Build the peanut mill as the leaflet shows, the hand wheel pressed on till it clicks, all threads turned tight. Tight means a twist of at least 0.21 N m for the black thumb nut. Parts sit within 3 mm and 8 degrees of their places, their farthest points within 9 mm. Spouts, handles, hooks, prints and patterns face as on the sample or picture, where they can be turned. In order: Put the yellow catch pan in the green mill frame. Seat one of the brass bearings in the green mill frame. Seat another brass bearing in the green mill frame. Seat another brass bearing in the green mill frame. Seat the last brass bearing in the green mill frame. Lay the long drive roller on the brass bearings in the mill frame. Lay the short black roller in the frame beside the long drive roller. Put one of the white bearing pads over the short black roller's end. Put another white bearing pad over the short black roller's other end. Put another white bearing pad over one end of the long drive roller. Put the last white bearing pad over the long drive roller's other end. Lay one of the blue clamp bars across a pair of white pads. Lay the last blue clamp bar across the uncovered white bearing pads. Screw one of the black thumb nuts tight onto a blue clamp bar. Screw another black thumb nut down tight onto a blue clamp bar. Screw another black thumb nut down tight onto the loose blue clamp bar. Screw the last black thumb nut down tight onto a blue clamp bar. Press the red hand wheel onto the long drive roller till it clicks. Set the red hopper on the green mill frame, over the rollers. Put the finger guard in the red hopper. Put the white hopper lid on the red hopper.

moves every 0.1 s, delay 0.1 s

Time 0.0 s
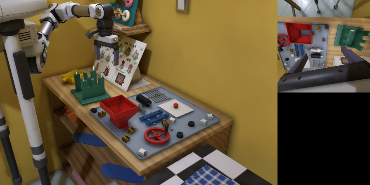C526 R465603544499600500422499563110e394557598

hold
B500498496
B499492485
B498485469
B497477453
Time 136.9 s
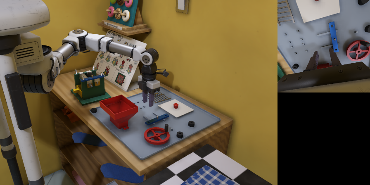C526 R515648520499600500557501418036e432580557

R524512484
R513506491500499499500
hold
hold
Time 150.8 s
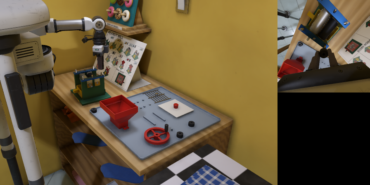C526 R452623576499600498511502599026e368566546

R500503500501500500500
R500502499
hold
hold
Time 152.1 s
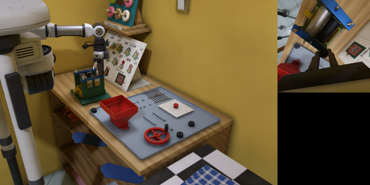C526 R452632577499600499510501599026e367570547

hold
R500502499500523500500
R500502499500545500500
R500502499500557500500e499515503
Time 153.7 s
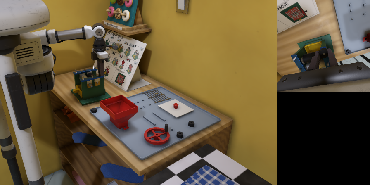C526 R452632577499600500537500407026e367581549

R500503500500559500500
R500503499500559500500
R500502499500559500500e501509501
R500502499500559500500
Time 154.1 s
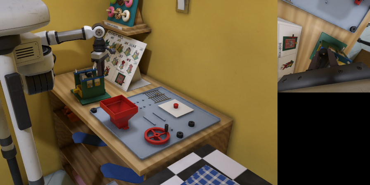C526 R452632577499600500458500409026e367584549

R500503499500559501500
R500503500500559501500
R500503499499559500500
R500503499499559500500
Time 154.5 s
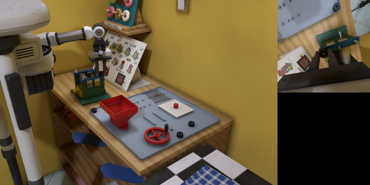C526 R452632577499600500405500469026e367586550

R500503499499559501500
R500503499499559501500e501507501
R500503499499559500510
R500503499499559500509
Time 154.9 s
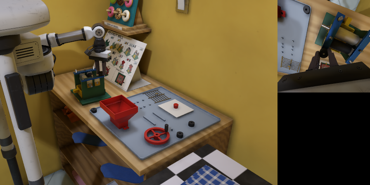C526 R452632577500600500412500548026e368588550

R500503499500556500500
R500503499500537500500
R500501500
hold
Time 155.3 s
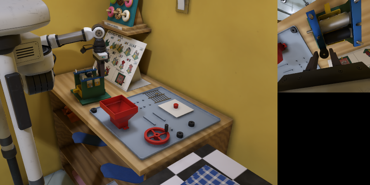C526 R452633577500600500458500591035e368590550

hold
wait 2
R500500500500477501500e501489500
R500500500500454501500e500480499
R500500500500442500500
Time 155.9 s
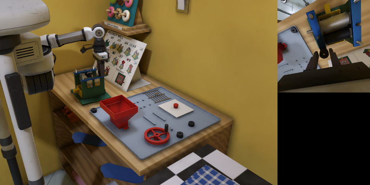C526 R452633577499600500449500586035e368588550

R499500500500441499500
R500500500500441500500
R500500500500441500500
R500500500500441500500
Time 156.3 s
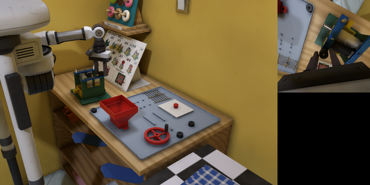C526 R452633577499600500402499521035e367583549

R500500500500441500500
R500500500500441500500
R500500500500441500500
R500500500500441500500
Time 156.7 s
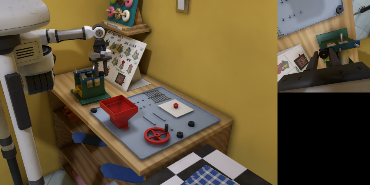C526 R452633577499600500419499442035e367579549

R500500500500441500500
R500500500500441500500
R500500500501441500500
R500500500501441500500
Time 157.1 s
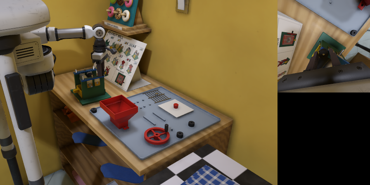C526 R452633577499600499489499401035e367576548

R500500500500441500500
R500500500500441500500e501493499
R500500500500441500500e500499500
R500500500500441500500
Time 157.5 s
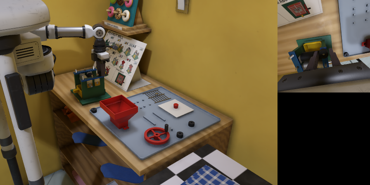C526 R452633577499600499566500425035e368571548

R500500500500441500500
R500500500500441500500e501490498
R500500500500441500500
R500500500500441500500
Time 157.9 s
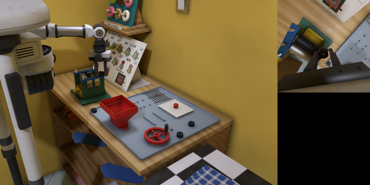C526 R452633577499600499600501498035e368569547

R500500500500441500500
R500500500500441501500
R500499500500441501483e503487497
R500500500501441500500
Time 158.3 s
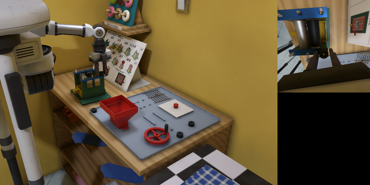C526 R452633577499600499569502572035e369563546

R500500500501445500500
R500499500500464500500
R500498500499489500500
R500498500500520500500
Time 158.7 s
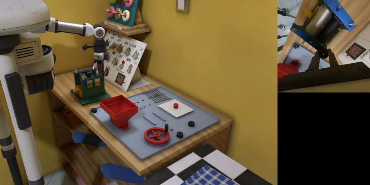C526 R452633577499600499505501600027e370558545

R500498500500544500500
R500498500499556500500
R500498500500558500500
R500498500500558500500e497516504
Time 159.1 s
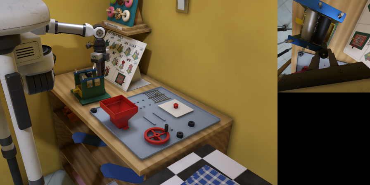C526 R452633577499600499550501586027e369562545

R500498500499558500500
R500498500500558500500
R500498500500559500500
R500498500500559500500
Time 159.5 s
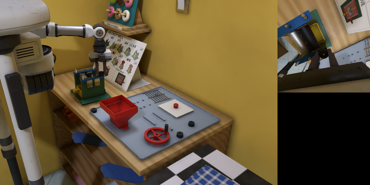C526 R452633577499600499597501522027e368568547

R500498500500558500500
R500498500499558500500
R500498500499558500500
R500498500500559500500
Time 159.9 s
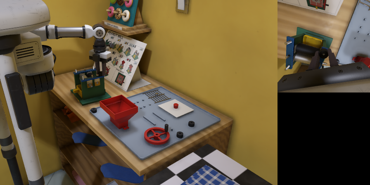C526 R452633577499600499583501444027e367572548

R500498500500559500500e499513502
R500498500500558500500
R500498500500558500500
R500498500499558500500
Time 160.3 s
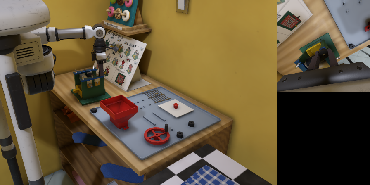C526 R452633577499600500515500401027e367577549

R500498500499559500500
R500498500500559500500
R501498500500558500500
R500498500499558500500
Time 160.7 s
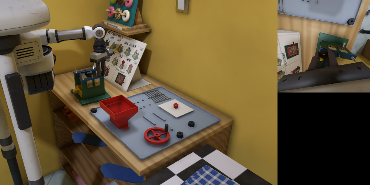C526 R452633577499600500438499422027e367580549

R500498500499558500500
R500498499499558500500
R500498499500559500500
R500498499500559500500
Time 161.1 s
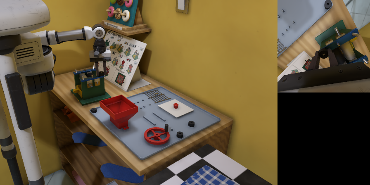C526 R452633577499600500400499492027e367583549

R500498499499558500510
R500498499499558500508
R500498499500555500500
R500498499500536500500
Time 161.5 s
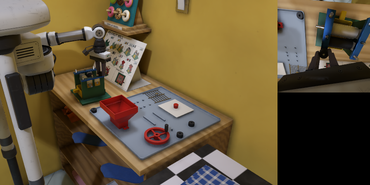C526 R452633577499600499426500567027e367585550

hold
hold
R500501501500500500500
hold
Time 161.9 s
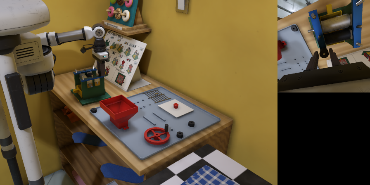C526 R452633577499600499451500587035e367586550

hold
hold
R500500500500477500500e500501500
R500500500500454500500
R500500500500443500500
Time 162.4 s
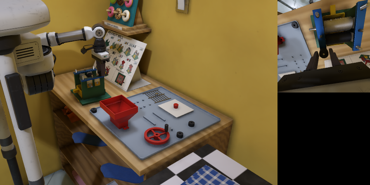C526 R452633577499600500435500576035e367586550

R500500500500442500500
R500500500500442500500
R500500500500442500500
R500499500500442500500e500496500
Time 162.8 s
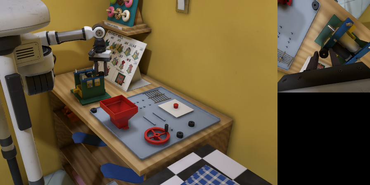C526 R452633577499600500400499504035e367583549

R500499500500441500500
R500500500500441500500
R500501500500442500500
R500500500500442500500
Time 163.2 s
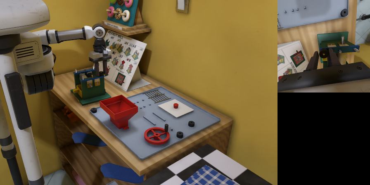C526 R452633577499600500429499430035e367581549

R500500500500442500500
R499500500500441500500
R500500499501441500500
R500500499501442500500
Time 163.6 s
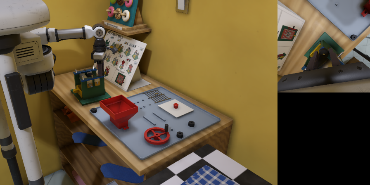C526 R452633577499600499504499400035e367578549

R500499500500442500500
R500500501500442500500
R500500500500442500500e501493499
R500500500500442500500
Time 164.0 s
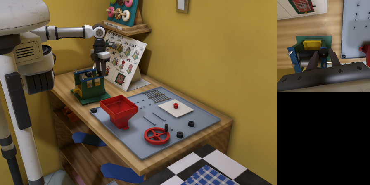C526 R452633577498600499575501434035e367574548

R500500500500441500500
R500500500500441500500
R500500500500442500500
R500500500500442500500
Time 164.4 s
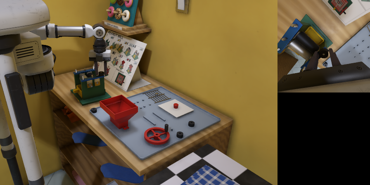C526 R452633577499600499599501511035e368570547

R500499500500442501500
R500500500500442501500e504488498
R501500500501442500484
R500500500501441500500
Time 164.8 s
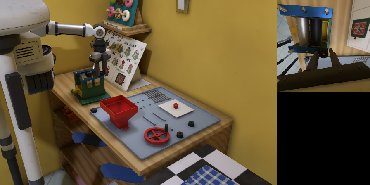C526 R452633577499600499560502580035e369564546

R500499500500445500500
R500499500500465500500
R500500500500490500500
R500501500500520500500
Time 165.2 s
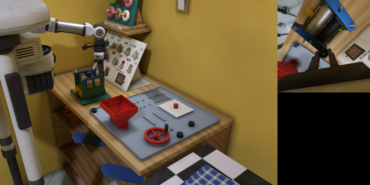C526 R452633577499600499503501600027e370559545

R500501500500543500500
R500501500500556500500e496519505
R500501500500559500500
R500501500500559500500
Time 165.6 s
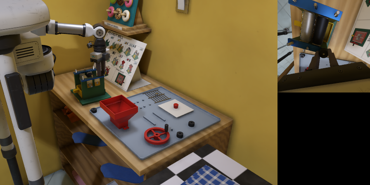C526 R452633577499600499558501581027e369563546

R500501500500559500500
R500501500499558500500
R500501500499558500500
R500501500500558500500
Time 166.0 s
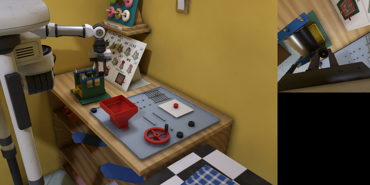C526 R452633577499600499599501513027e368568547

R500501500500559500500
R500501500500559500500
R500501500500558500500
R500501500499558500500e500515503
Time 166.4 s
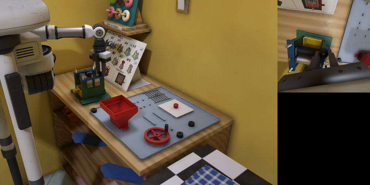C526 R452633577499600500577501436027e367573548

R501501500499558500500
R501501500500559500500
R501501500500559500500
R501501500499558500500
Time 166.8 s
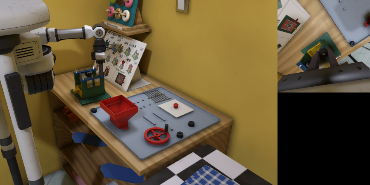C526 R452633577499600500505500400027e367577549

R501501500499558500500
R501501500499559500500
R501501499499559500500
R501501499499558500500
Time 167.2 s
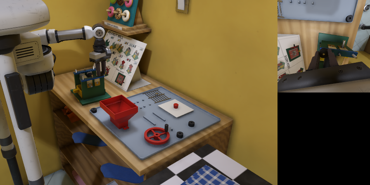C526 R452633577499600500430499428027e367580549

R501501499499558500500
R501501499499559500500
R500501499499559500500
R500501499499558500500
